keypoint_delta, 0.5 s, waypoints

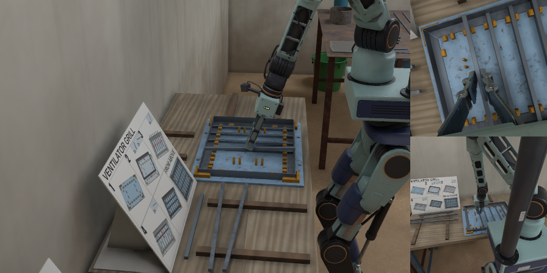R 133 795 1548, -32 95 4, 13 0 99, 9. Base. Camera 860, -1 45 90, 100 2 0

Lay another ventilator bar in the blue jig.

R497519500501500510499500491 B500500500
